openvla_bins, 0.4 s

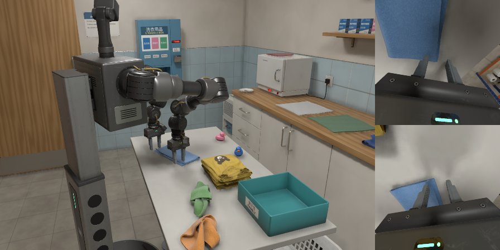R -45 185 1551, 2 94 34, -80 22 -56, 42. L -189 127 1721, 3 94 34, -81 22 -54, 42. Base. Camera 1533, -2 -94 -34

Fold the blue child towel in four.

134 108 117 127 102 118 104 131 109 127 129 153 137 98 128 128 128
